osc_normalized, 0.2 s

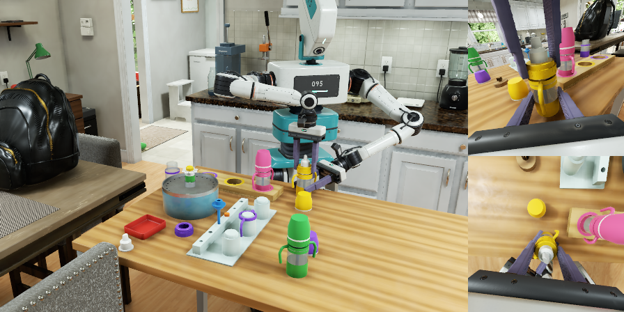R 403 -141 113, 0 1 -100, -72 -70 0, 58. L 406 -150 35, 27 -92 -27, -96 -28 0, 56. Base. Camera 1866 -760 715, -92 22 -33, 23 97 0

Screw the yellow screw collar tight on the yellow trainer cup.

[0.000, 0.000, 0.000, 0.000, 0.001, -0.465, 0.21, 0.000, 0.000, 0.000, 0.000, 0.000, 0.000, 0.25, 0.000, 0.000, 0.000]
